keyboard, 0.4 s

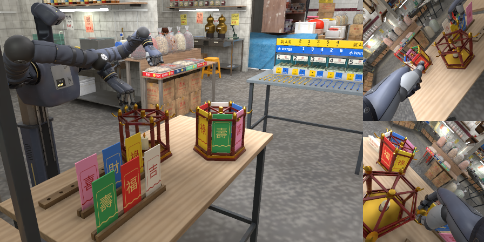R -239 382 1226, 0 100 0, 93 0 -37, 10, tips 15 32 124, 24 56 125, 7 58 125, -10 42 56, -22 42 50. L -164 300 1664, 0 100 0, -62 0 78, 0, tips 55 -100 78, 23 -46 56, 5 -44 54, -12 -42 49, -29 -47 62. Base. Camera 652, 0 34 94, 100 1 0

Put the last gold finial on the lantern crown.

R> a3 f17 s3 e1 x10
